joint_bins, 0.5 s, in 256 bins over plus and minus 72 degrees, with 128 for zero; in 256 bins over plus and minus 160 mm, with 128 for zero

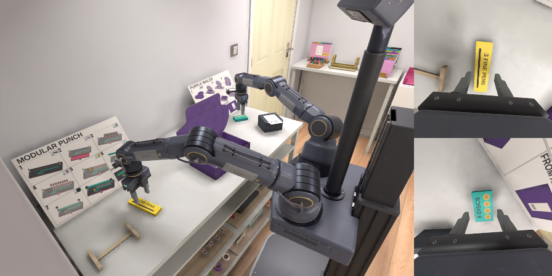R joints 22 65 -22 24 3 82 -77, 617 -512 887, 0 0 -100, 74 -68 0, 64. L joints 16 57 0 45 -20 73 -6, 631 388 886, 0 -1 -100, 7 -100 1, 53. Torso joints 510. Base. Camera -8 797 1594, 49 -69 -54, -84 -54 -6

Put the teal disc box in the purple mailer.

129 131 128 127 128 125 128 149 129 130 128 129 128 124 127 123 128 128 128 128
